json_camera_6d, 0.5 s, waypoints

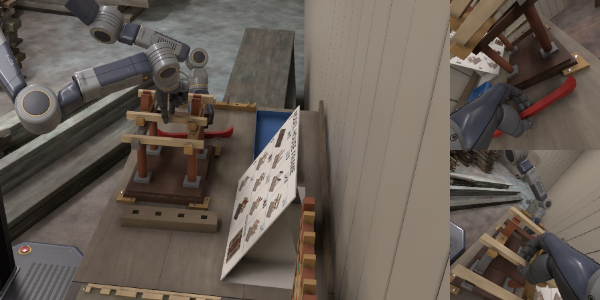R -155 -91 1652, -3 85 52, 11 -52 85, 10, tips 15 34 124, 24 59 125, 6 59 125, -10 40 65, -21 39 59. L -94 -54 2004, -3 85 52, -15 -52 84, 21, tips 15 -29 124, 24 -65 126, 6 -65 125, -10 -42 57, -22 -41 52. Base. Camera 1026, 3 -85 -52
{"right": {"position": [-0.155, -0.091, 1.652], "rotation": [-0.993, -0.088, 0.079, 0.113, -0.516, 0.849], "gripper": 0.010, "thumb": [0.015, 0.034, 0.124], "index": [0.024, 0.059, 0.125], "middle": [0.006, 0.059, 0.125], "ring": [-0.010, 0.040, 0.065], "little": [-0.021, 0.039, 0.059]}, "left": {"position": [-0.094, -0.054, 2.004], "rotation": [-0.987, 0.056, -0.147, -0.155, -0.521, 0.839], "gripper": 0.021, "thumb": [0.015, -0.029, 0.124], "index": [0.024, -0.065, 0.126], "middle": [0.006, -0.065, 0.125], "ring": [-0.010, -0.042, 0.057], "little": [-0.022, -0.041, 0.052]}, "base": [0.000, 0.000, 0.000]}

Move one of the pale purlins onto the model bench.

{"right": {"position": [-0.155, -0.096, 1.648], "rotation": [-0.993, -0.088, 0.079, 0.113, -0.516, 0.849], "gripper": 0.000, "thumb": [0.016, 0.049, 0.119], "index": [0.023, 0.052, 0.123], "middle": [0.006, 0.051, 0.122], "ring": [-0.010, 0.040, 0.060], "little": [-0.020, 0.040, 0.055]}, "left": {"position": [-0.094, -0.060, 2.000], "rotation": [-0.987, 0.057, -0.147, -0.155, -0.521, 0.839], "gripper": 0.028, "thumb": [0.015, -0.025, 0.124], "index": [0.024, -0.068, 0.126], "middle": [0.006, -0.068, 0.125], "ring": [-0.010, -0.040, 0.064], "little": [-0.021, -0.039, 0.058]}, "base": [0.000, 0.000, 0.000]}
